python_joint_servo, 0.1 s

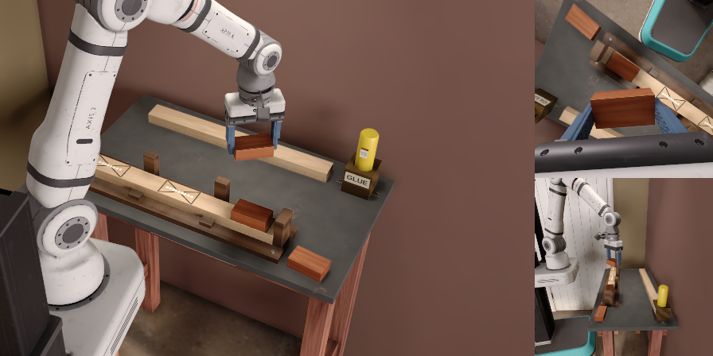R joints 34 15 117 -1 48 -62, 427 -249 224, 0 -1 -100, -48 87 -1, 79. Torso joints 481. Camera -791 -527 1259, 73 14 -67, 25 -96 7
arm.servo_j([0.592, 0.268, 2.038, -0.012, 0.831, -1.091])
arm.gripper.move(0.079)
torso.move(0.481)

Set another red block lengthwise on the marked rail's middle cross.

arm.servo_j([0.520, 0.234, 2.103, -0.003, 0.800, -0.860])
arm.gripper.move(0.071)
